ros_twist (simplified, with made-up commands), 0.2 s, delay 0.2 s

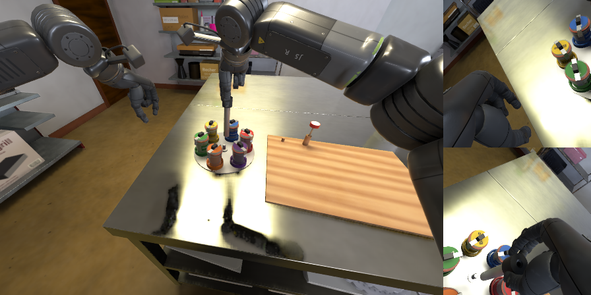R 628 -12 217, 1 0 -100, 100 4 1, 23, tips 15 28 124, 24 64 125, 6 67 125, -10 43 56, -22 42 51. L 584 212 190, 0 0 -100, -96 27 0, 17, tips 15 -25 124, 15 -70 125, 6 -43 74, -10 -40 66, -22 -39 60. Base. Head 0 30. Camera 174 2 414, 76 0 -65, 0 -100 0

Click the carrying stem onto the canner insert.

right_twist: {linear: {x: 0.003, y: 0.000, z: -0.035}, angular: {x: 0.00, y: 0.00, z: 0.00}}
right_gripper: {position: 0.008}
right_thumb: {thumb_x: 0.000, thumb_y: 0.000, thumb_z: 0.000}
right_index: {index_x: 0.000, index_y: 0.000, index_z: 0.000}
right_middle: {middle_x: 0.000, middle_y: 0.000, middle_z: 0.000}
right_ring: {ring_x: 0.000, ring_y: 0.000, ring_z: 0.000}
right_little: {little_x: 0.000, little_y: 0.000, little_z: 0.000}
left_twist: {linear: {x: -0.014, y: 0.018, z: 0.004}, angular: {x: 0.00, y: 0.00, z: 0.00}}
left_gripper: {position: 0.017}
left_thumb: {thumb_x: 0.000, thumb_y: 0.000, thumb_z: 0.000}
left_index: {index_x: 0.000, index_y: 0.000, index_z: 0.000}
left_middle: {middle_x: 0.000, middle_y: 0.000, middle_z: 0.000}
left_ring: {ring_x: 0.000, ring_y: 0.000, ring_z: 0.000}
left_little: {little_x: 0.000, little_y: 0.000, little_z: 0.000}
cmd_vel: {linear: {x: 0.000, y: 0.000}, angular: {z: 0.00}}
head: {pan: 0.00, tilt: 0.00}
